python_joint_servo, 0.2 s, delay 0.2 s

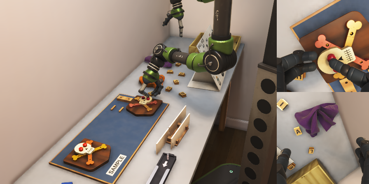R joints -8 51 37 0 -111 1, 737 -134 239, 31 4 -95, 94 12 31, 126, tips 0 -75 146, 12 74 147, -12 74 147. L joints 3 -11 96 -42 -83 -91, 388 313 59, -1 3 -100, 5 100 3, 21, tips 0 20 129, 12 -18 131, -12 -18 131. Torso joints 803. Base. Camera -636 1065 815, 72 -48 -50, -57 -82 -4
right.servo_j([-0.132, 0.896, 0.653, 0.003, -1.932, 0.011])
right.gripper.move(0.126)
right.move_thumb(0.000, -0.075, 0.146)
right.move_index(0.012, 0.074, 0.147)
right.move_middle(-0.012, 0.074, 0.147)
left.servo_j([0.050, -0.190, 1.671, -0.727, -1.442, -1.587])
left.gripper.move(0.021)
left.move_thumb(0.000, 0.020, 0.129)
left.move_index(0.012, -0.018, 0.131)
left.move_middle(-0.012, -0.018, 0.131)
torso.move(0.803)
base.move(0.000, 0.000, 0.000)

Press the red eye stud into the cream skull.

right.servo_j([-0.132, 0.904, 0.636, 0.003, -1.924, 0.011])
left.servo_j([0.052, -0.179, 1.614, -0.731, -1.406, -1.558])
left.move_index(0.012, -0.018, 0.130)
left.move_middle(-0.012, -0.019, 0.131)
